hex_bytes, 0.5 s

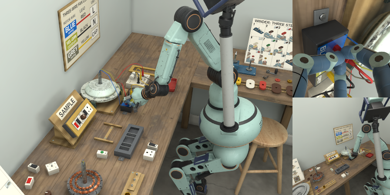R -63 1057 1485, -61 64 47, -47 -77 44, 0, tips 0 -3 142, 10 2 145, -9 3 145. Base. Camera 1894, 2 57 82, 100 -3 0

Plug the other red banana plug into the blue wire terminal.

7FF7EC812800800800D328006498D49F29269505F792B961800800800
